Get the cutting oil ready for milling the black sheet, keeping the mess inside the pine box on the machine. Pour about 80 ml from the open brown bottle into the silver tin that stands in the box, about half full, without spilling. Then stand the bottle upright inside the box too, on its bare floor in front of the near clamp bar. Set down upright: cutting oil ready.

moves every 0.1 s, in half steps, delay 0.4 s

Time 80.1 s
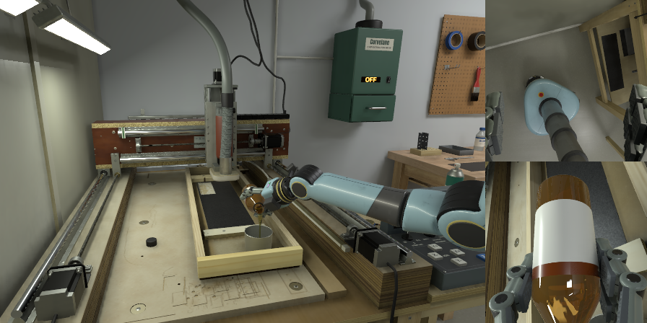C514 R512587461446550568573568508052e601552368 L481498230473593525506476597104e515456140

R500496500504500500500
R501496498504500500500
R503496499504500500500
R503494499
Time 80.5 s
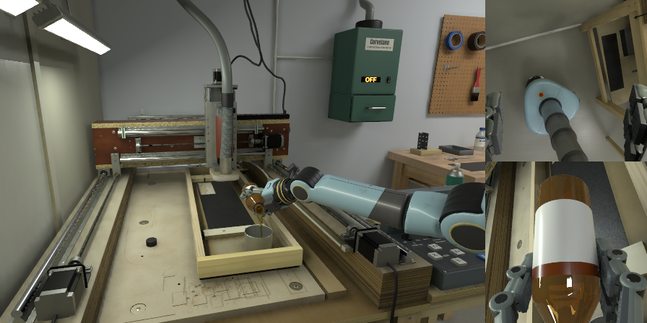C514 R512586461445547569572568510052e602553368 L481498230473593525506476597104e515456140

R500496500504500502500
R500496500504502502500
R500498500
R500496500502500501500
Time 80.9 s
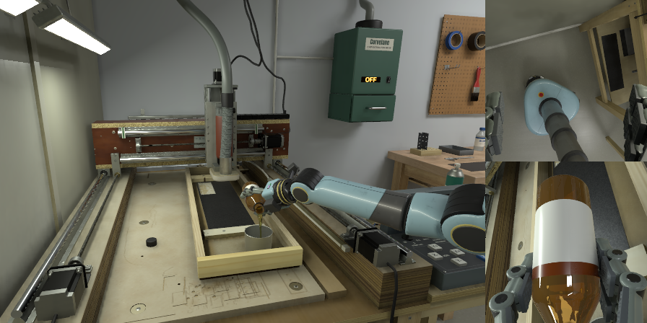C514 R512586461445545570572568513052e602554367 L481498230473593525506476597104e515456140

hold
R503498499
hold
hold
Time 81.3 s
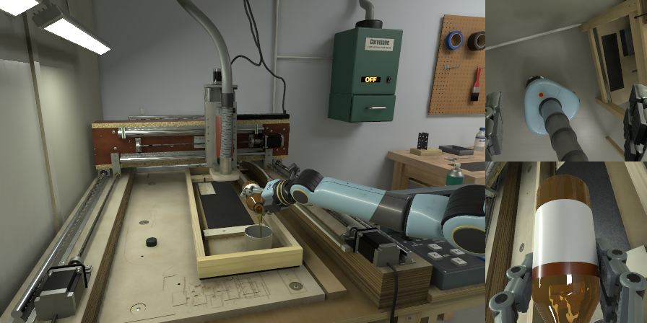C514 R512585461446544572572568513052e602554367 L481498230473593525506476597104e515456140

hold
hold
hold
hold
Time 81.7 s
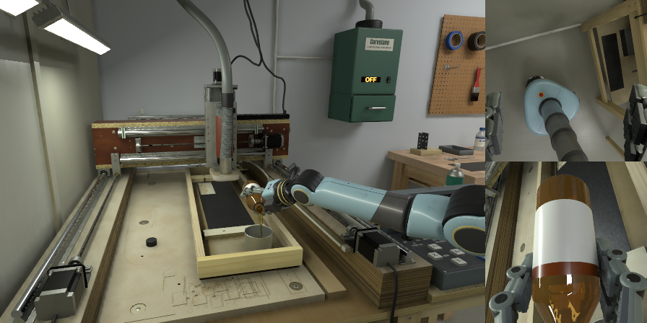C514 R512585461445543572572568514052e602554367 L481498230473593525506476597104e515456140

hold
R500500500496500498500
R500504500490500498500
R500506500479500497500
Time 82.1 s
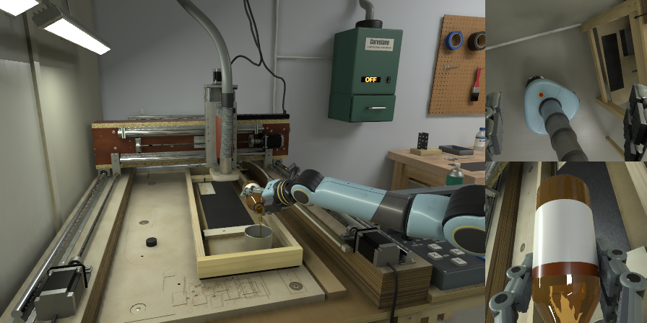C514 R512585461445543572572568514052e602554367 L481498230473593525506476597104e515456140

R501508498473500496500
R499508497469498496500
R499508497469498496500
R502502496469500496500
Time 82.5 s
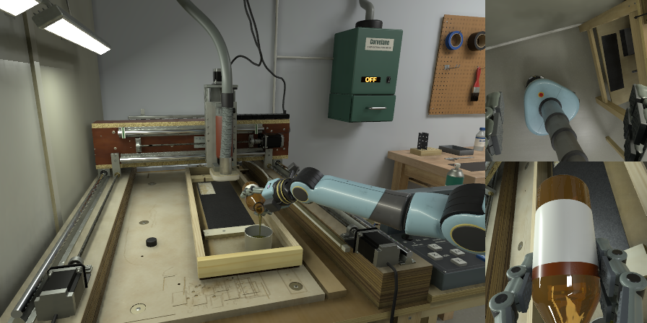C514 R512585461446546570572568512052e602553367 L481498230473593525506476597104e515456140

R501498494471500495500
R501494494478500496500
R500494496483498499500
hold
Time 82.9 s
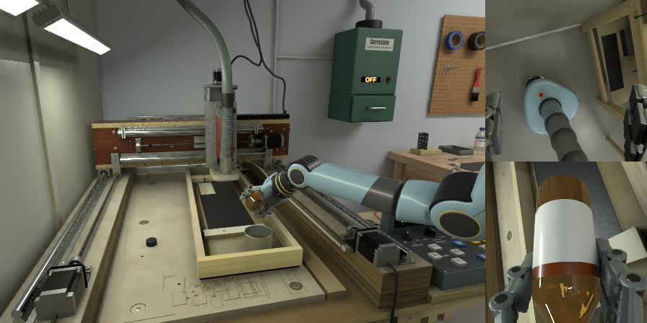C514 R512588461447562557574567496052e599550372 L481498230473593525506476597104e515456140

hold
hold
hold
hold
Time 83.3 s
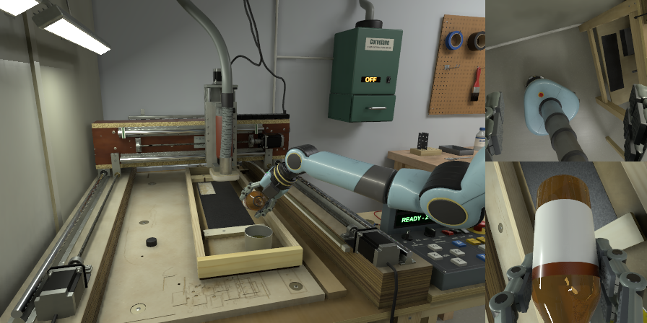C514 R512587460448572547576564486052e597546375 L481498230473593525506476597104e515456140

R500498500504500500500
R502500501509502500500
R501500503517502501500
R501500503522500504500
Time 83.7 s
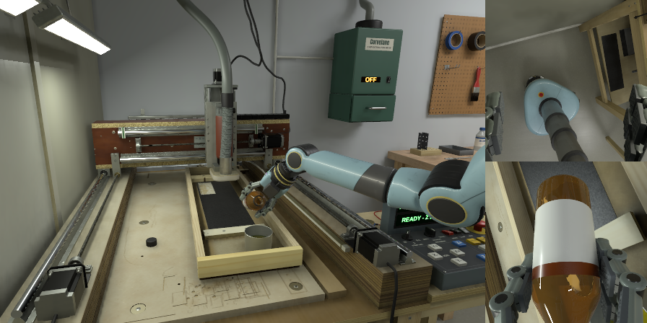C514 R512587460448572547576564486052e597545376 L481498230473593525506476597104e515456140

R501500503527500504500
R501498503527500504500
R499498502525500503500
R499496502522500504500
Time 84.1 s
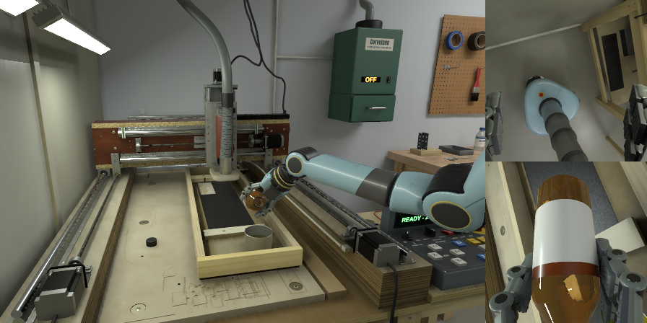C514 R512587460448567553575565491052e597547374 L481498230473593525506476597104e515456140

R501494503519502502500
R502494501516502503500
R500492500513500502500
R501492498511500501500
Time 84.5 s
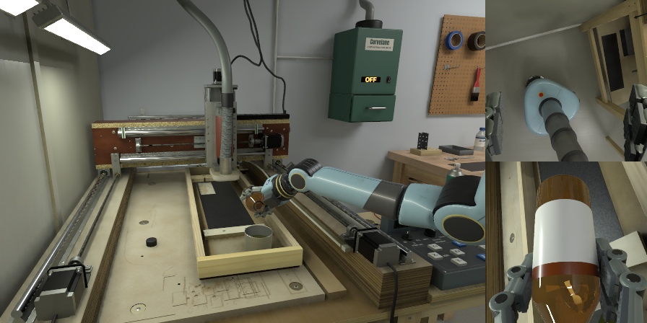C514 R512587461447557562574567502052e600551370 L481498230473593525506476597104e515456140

R501494498508500502500
R501496498505500503500
hold
hold
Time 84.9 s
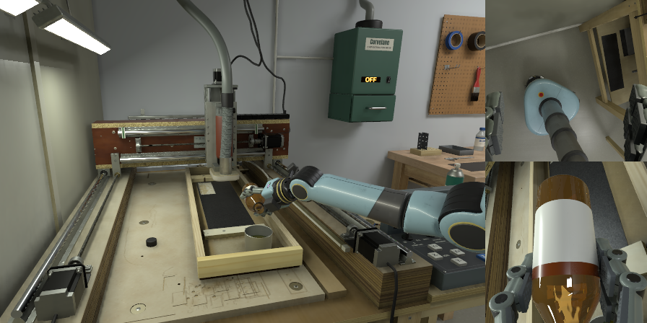C514 R512586461446548569573568510052e601553368 L481498230473593525506476597104e515456140

hold
hold
hold
hold
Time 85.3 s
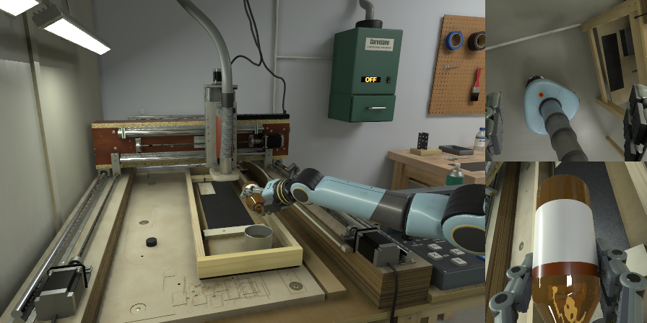C514 R512585461445545571572568512052e602554367 L481498230473593525506476597104e515456140

hold
hold
R500502500496500498500
R500504500490500498500
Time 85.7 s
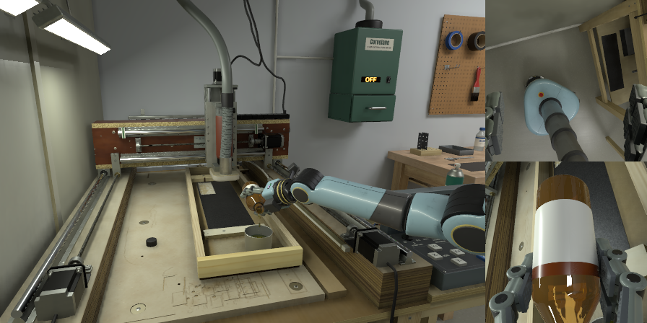C514 R512585461445545571572568512052e602554367 L481498230473593525506476597104e515456140

R500506500481500498500
R501508498475500497500
R502506496471498495500
R502502496471498495500
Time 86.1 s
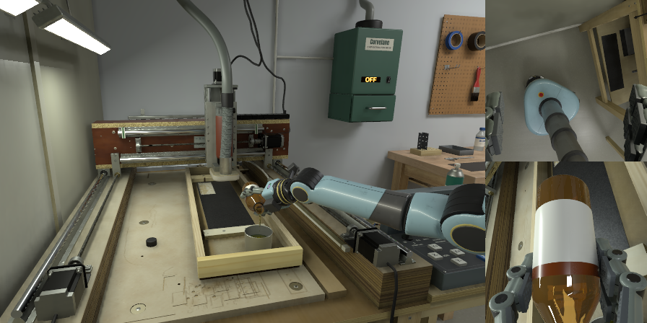C514 R512586461446547570572568511052e602554367 L481498230473593525506476597104e515456140

R502498496470500497500
R500496496470500497500
R500496496478500496500
R500498496486498498500
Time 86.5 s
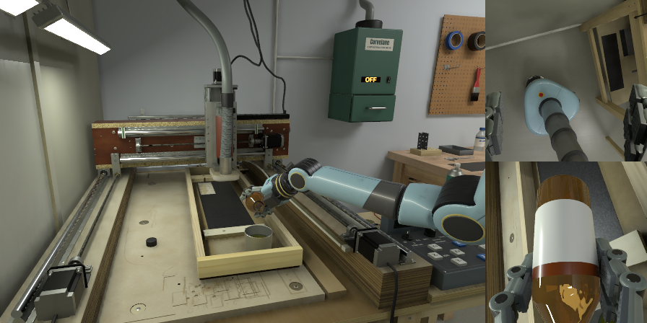C514 R512587461447559560574567499052e600551370 L481498230473593525506476597104e515456140

hold
R503498499497500501500
hold
hold
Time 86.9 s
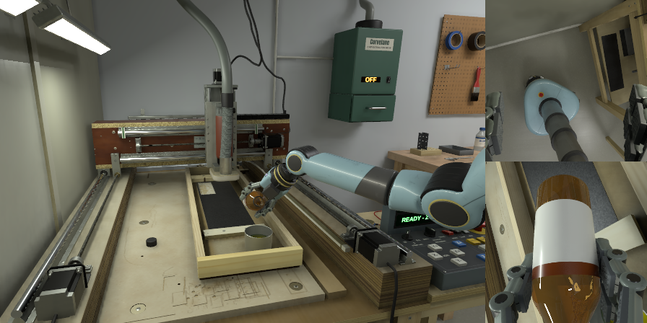C514 R512587460449571549576564487052e597546375 L481498230473593525506476597104e515456140

hold
hold
R500500500
hold
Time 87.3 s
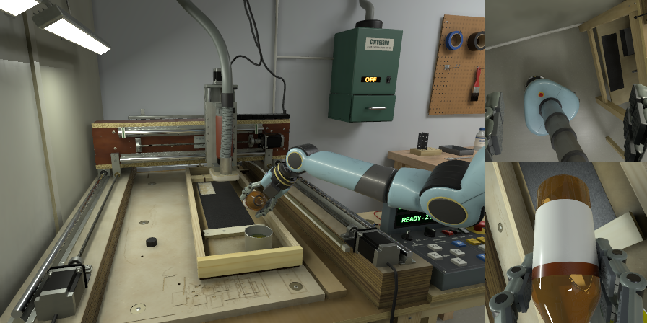C514 R512587460448572547576564486052e597546376 L481498230473593525506476597104e515456140

hold
R500498500
hold
hold
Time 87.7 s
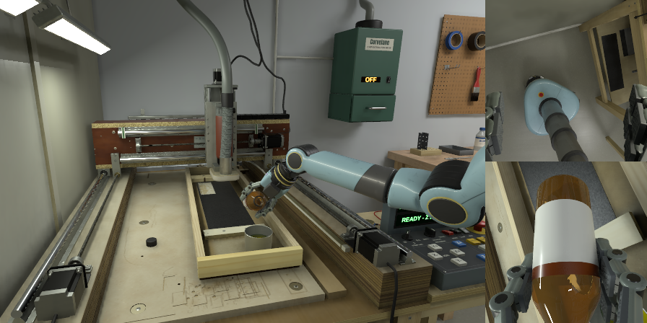C514 R512587460448572547576564486052e597546376 L481498230473593525506476597104e515456140

R498498499499504502500
R497496496496508505500
R496492494492512507500
R495488491489518510500
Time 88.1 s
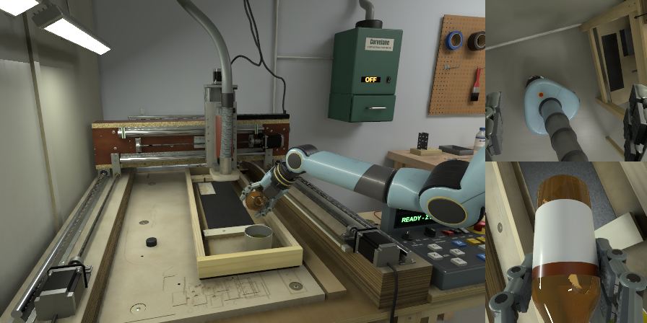C514 R512587460448572547576564486052e597546376 L481498230473593525506476597104e515456140

R492486489484524515500
R490486489481528517500
R489486486481528517500
R489486486481528517500
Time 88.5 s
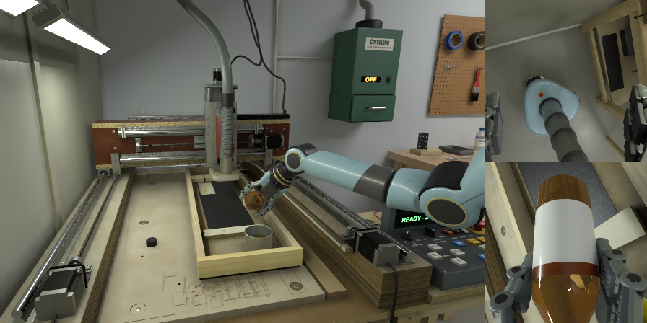C514 R511587459449571548572566479052e596546375 L481498230473593525506476597104e515456140

R489486486481528517500
R490484489481530517500
R490484489481530517500
R490484489481528517500
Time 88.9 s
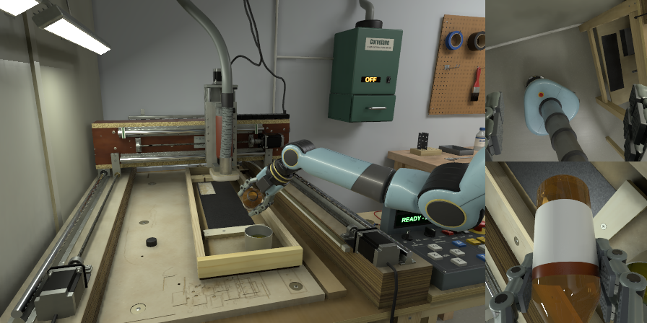C514 R509584457450572548558569457052e595546374 L481498230473593525506476597104e515456140

R489486486481528517500
R489486486482528518500
R489484486482530518500
R491486487481530517500
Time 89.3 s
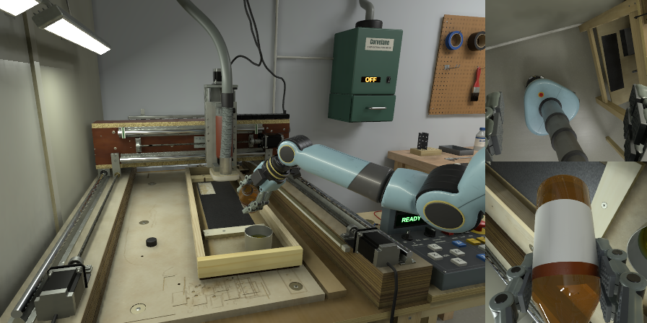C514 R507581454451572548538568437052e594547373 L481498230473593525506476597104e515456140

R490486489481528517500
R489488486481528517500
R487492485481528517500
R486494482481530517500
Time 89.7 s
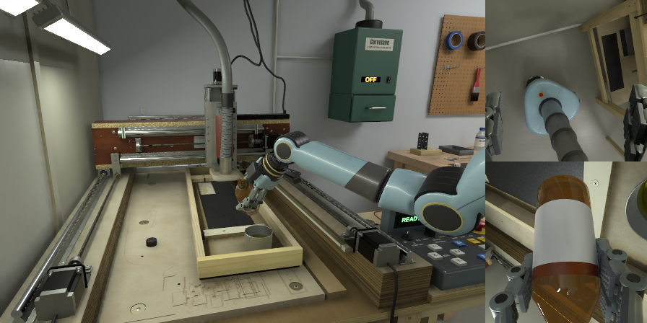C514 R505579452451572549518563425052e592547372 L481498230473593525506476597104e515456140

R484496482481528517500
R484498482481528517500
R484498482481528517500
R484498482481530517500
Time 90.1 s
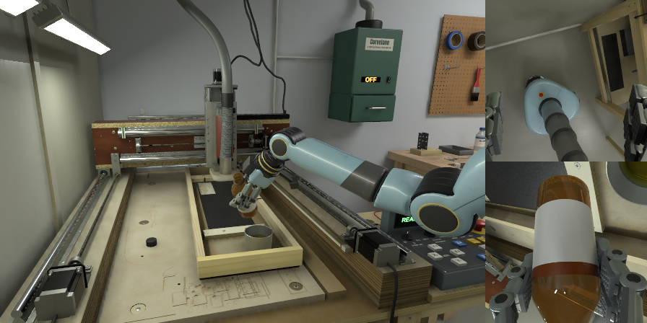C514 R502577449452573548491551414052e590548371 L481498230473593525506476597104e515456140

R484498482481530517500
R484500482481530517500
R483500479481528517500
R484498482481528517500
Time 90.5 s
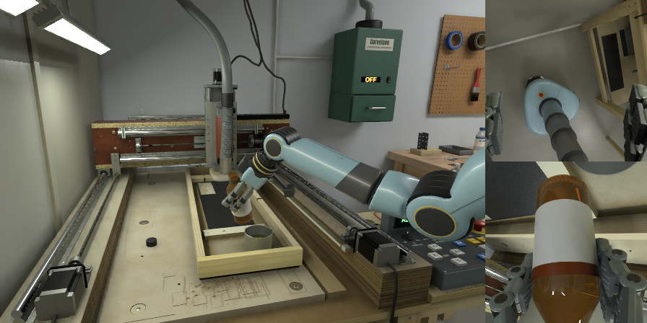C514 R499576445453574548468536413052e587548369 L481498230473593525506476597104e515456140

R484500482481528517500
R486504482483528516500
R489514486485522513500
R490526489489516510500
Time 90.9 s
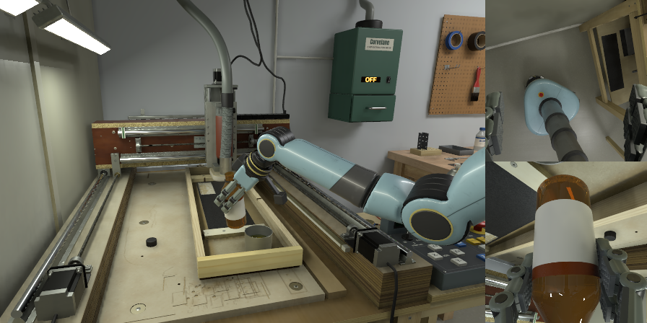C514 R496576441454575548447519418052e584549367 L481498230473593525506476597104e515456140

R494540493492510507500
R498550495496506505500
R501552498
R500546500
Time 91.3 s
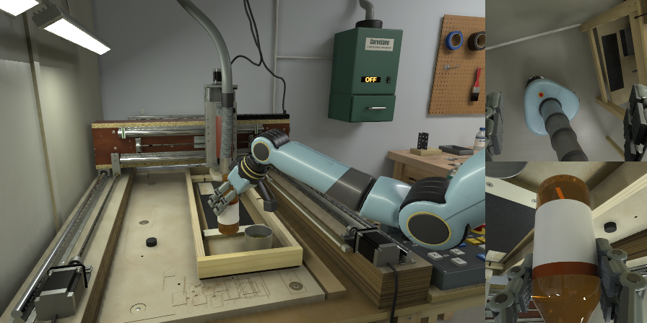C514 R493578438454575547432504427052e582550364 L481498230473593525506476597104e515456140

R500534500
R500524500
R502514501
R502506501
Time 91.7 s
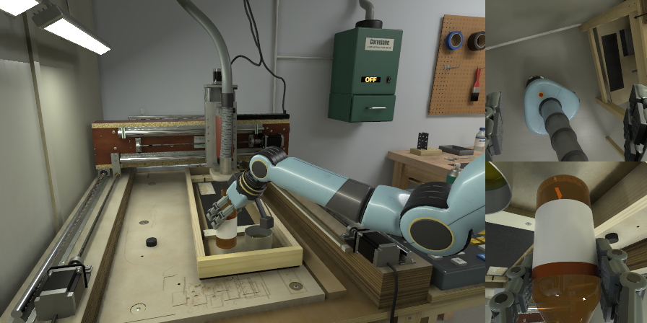C514 R492587437454575547429500430052e581551362 L481498230473593525506476597104e515456140

R503506499
hold
hold
R502506501500502500521
